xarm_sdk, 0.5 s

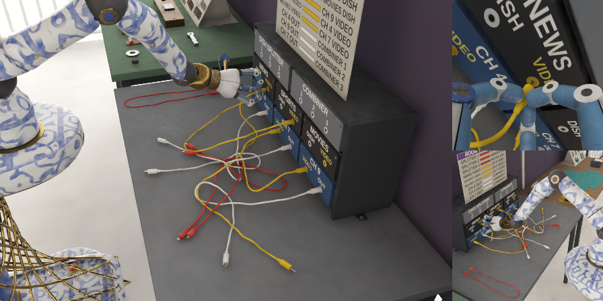R 765 39 953, 93 -2 -37, 17 -86 47, 7, tips 0 -14 133, 6 3 129, -12 7 133. Base. Camera 318 -1071 1628, 23 76 -60, 96 -29 -1
arm.set_servo_cartesian([765.0, 39.1, 953.3, 128.0, -53.3, 57.0])
arm.set_gripper_position(42)
arm.move_thumb(0.0, -13.7, 132.7)
arm.move_index(6.0, 3.4, 129.3)
arm.move_middle(-12.0, 7.3, 132.8)
base.move(0.0, 0.0, 0.0)

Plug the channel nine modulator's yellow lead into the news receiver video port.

arm.set_servo_cartesian([771.1, 39.1, 957.8, 119.9, -55.9, 63.6])
arm.set_gripper_position(0)
arm.move_thumb(0.0, -6.4, 127.7)
arm.move_index(5.2, 2.4, 129.3)
arm.move_middle(-3.0, -0.7, 125.1)
base.move(0.2, 0.0, 0.0)
